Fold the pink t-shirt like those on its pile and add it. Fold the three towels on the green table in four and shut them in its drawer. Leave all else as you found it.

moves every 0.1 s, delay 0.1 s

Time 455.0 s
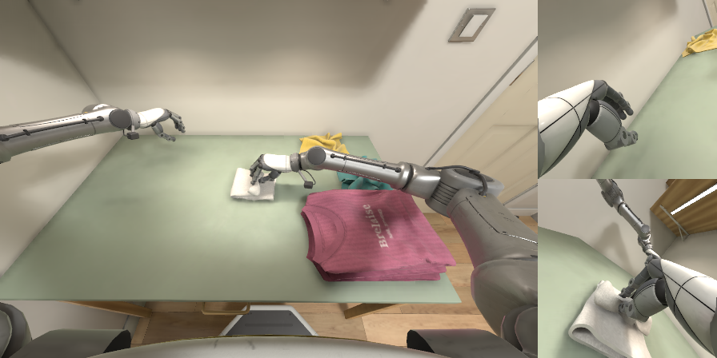C549 R484624364443582505418443507001t517540634i527559637m505557637r489555632e604579315 L404605408521593530447537424032t515473634i525426636m506425635r489425632e356543292 E500549

R502497499500500499500t495469500i498526498m501530499r500527500
R502497499500500499500t495470500i498526497m501523498r500514498e499493503
R501497499t498488499i498512498m501511499r501507498e499493503
R501497499500500499500t500498500r500505499e499496502
R501498498t500503500
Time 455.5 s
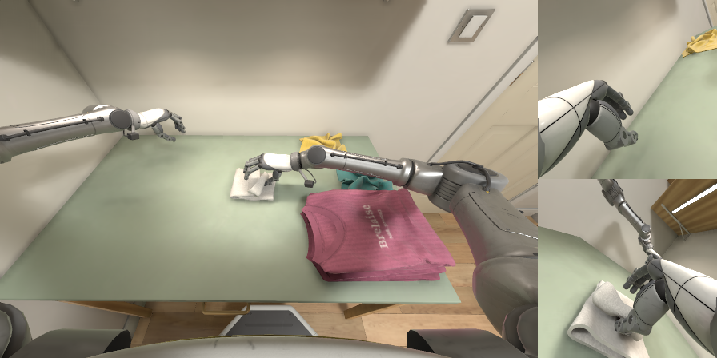C549 R484624364445583504417445507064t512509634i525590635m506590635r489587631e605576316 L404605408521593530447537424032t515473634i525426636m506425635r489425632e356543292 E500549

R501497499500500499500i500499500
R501497499m500499500
R502497499500500499500 L501498499
R502497498500500498500
Ri500500501
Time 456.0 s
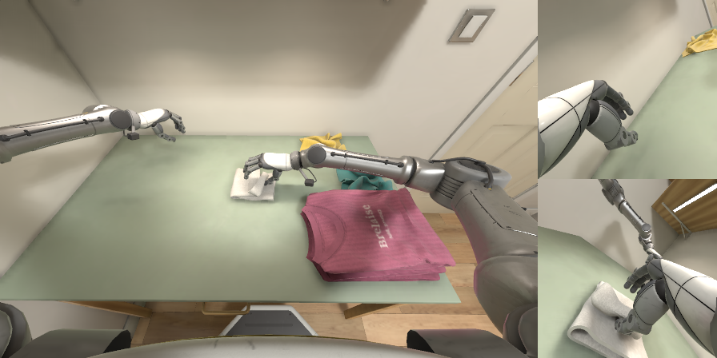C549 R485623364447585504416447507061t512512634i525590635m506590635r488590631e605573317 L404605408521593530447537424032t515473634i525426636m506425635r489425632e356543292 E500549

R501497499
R502497499500500499500
hold
R501498498500500499500
R501498498500500499500
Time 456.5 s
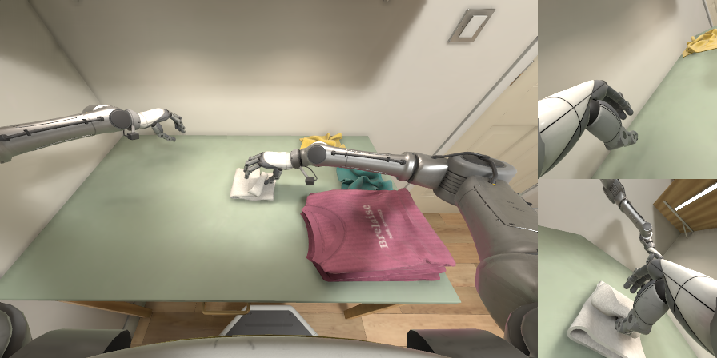C549 R485622364448586504415448507061t512512634i525590636m506590635r488590631e605571318 L404605408521593530447537424032t515473634i525426636m506425635r489425632e356543292 E500549

R502497499
R502497499500500499500
R501497499
R501497499500500499500
hold
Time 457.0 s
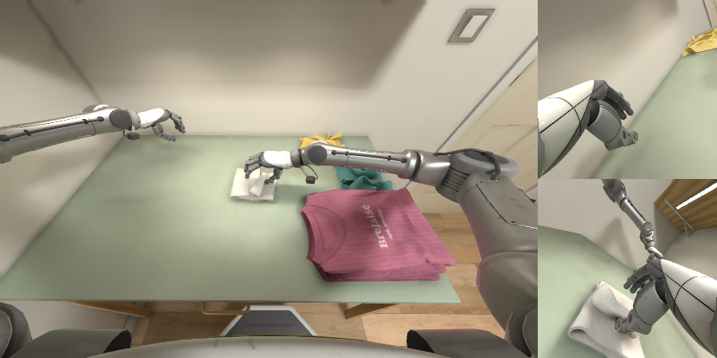C549 R486621364450586504414450507061t512512634i525590636m506590635r488590631e606569318 L404605408521593530447537424032t515473634i525426636m506425635r489425632e356543292 E500549

hold
hold
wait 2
R499496498500500496500
R497493497500500493500
R495490496499500490500
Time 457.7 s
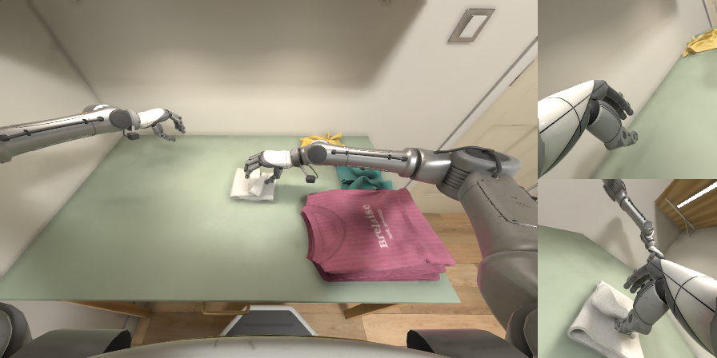C549 R486621363452588504413452508061t512512634i525590636m506590635r488590631e605566319 L404605408521593530447537424032t515473634i525426636m506425635r489425632e356543292 E500549

R495490494499500487500e484452518
R494489494499500484500
R494491493499500483500
R493494493498500483500
R492496492498500483500
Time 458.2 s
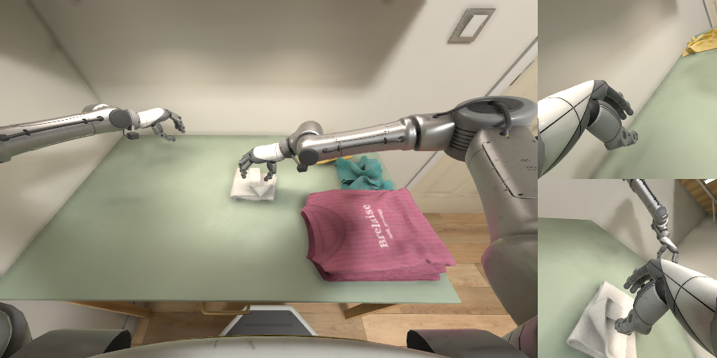C549 R484617361478598502403478508061t512512634i525590636m506590635r488590631e594542329 L404605408522593530447537424032t515473634i525426636m506425635r489425632e356543292 E500549

R491499492499500483500
R490501491499500483500
R490503491499500483500
R491505492499500483500e461484510
R494507493499500485500e464488508
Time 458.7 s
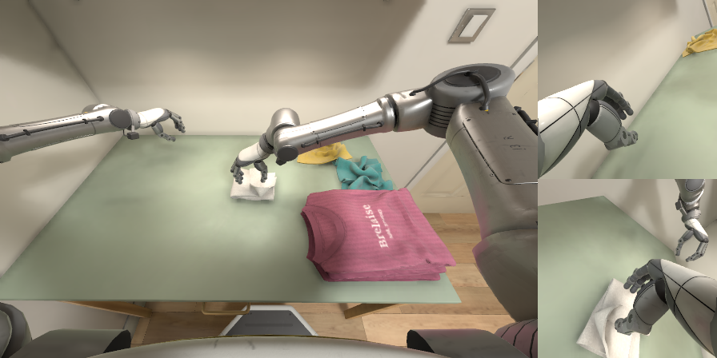C549 R480618357509600499401509509061t512512634i525590636m506590635r488590631e577532334 L404605408521593530447537424032t515473634i525426636m506425635r489425632e356542292 E500549

R497508494499500487500e469493506
R499509496500500491500e478499504
R500508497500500495500
R501505498500500498500
hold
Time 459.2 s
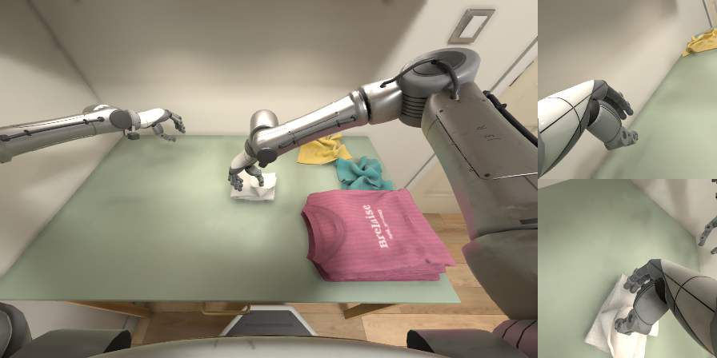C549 R479623355526597497404526508061t512512634i525590636m506590635r488590631e568531336 L404605408522593530447537424032t515473634i525426636m506425635r489425632e357543292 E500549

hold
hold
R505499499
R509499498
R514499498
R517499498
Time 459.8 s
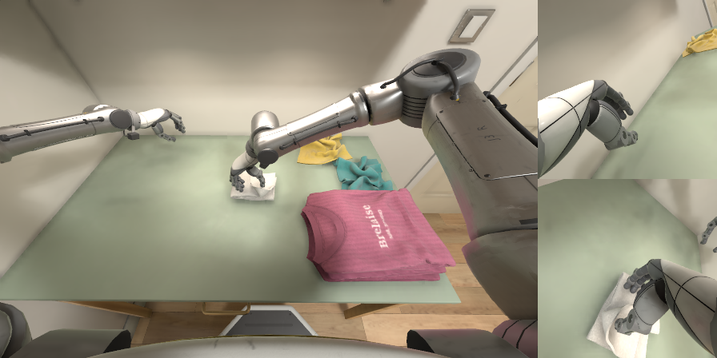C549 R481623355526597498404526508061t512512634i525590636m506590635r488590631e571531335 L404605408522593530447537424032t515473634i525426636m506425635r489425632e357543292 E500549

R520499498
R521500498
R522500498
R522500497e514497496
R523500496
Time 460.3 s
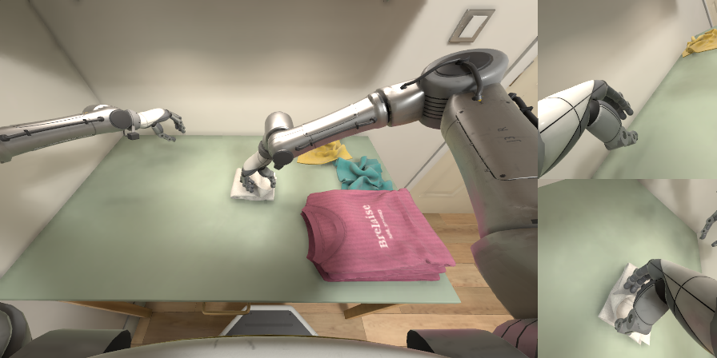C549 R490623355526597498404526508061t512512634i525590636m506590635r488590631e579530334 L404605408522593530447537424032t515473634i525426636m506425635r489425632e356543292 E500549

R524499496
R524500496
R523500497
R520500498
R517498499500500501500
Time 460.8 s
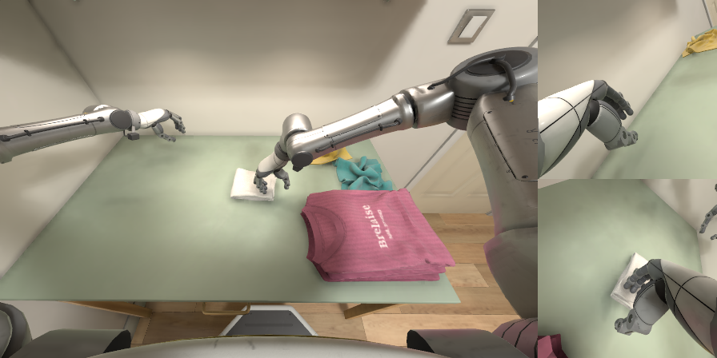C549 R502623353526597498404526508061t512512634i525590636m506590635r488590631e589529330 L404605408522593530447537424032t515473634i525426636m506425635r489425632e356543292 E500549

R515491499500500504500
R513483500501500508500
R510480500501500509500
R506481500501500509500e516494490
R500484503501500510500
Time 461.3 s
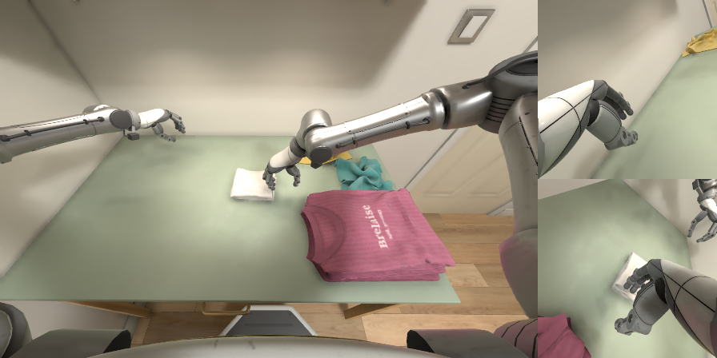C549 R509617354515599499402515509061t512512634i525590636m506590635r488590631e601526324 L404605408522593530447537424032t515473634i525426636m506425635r489425632e356543293 E500549

R495486505500500510500
R491488507500500510500
R488489510501500509500
R486491511501500508500
R485493509501500507500
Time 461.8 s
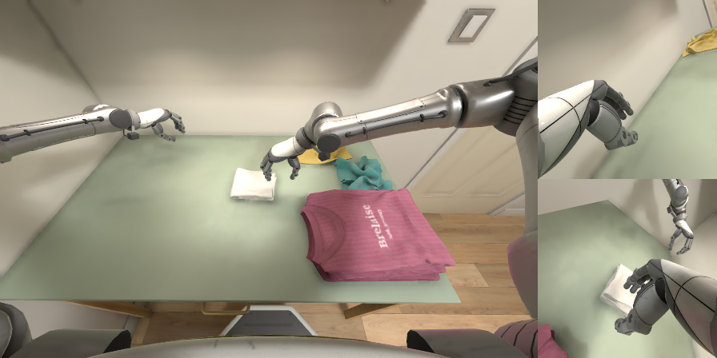C549 R504610358498600500400498508061t512512634i525590636m506590635r488590631e604528323 L404605408521593530447537424032t515473634i525426636m506425635r489425632e356543292 E500549

R487496507501501506500
R490497505500500505500
R495498502500500503500
R499499500
hold
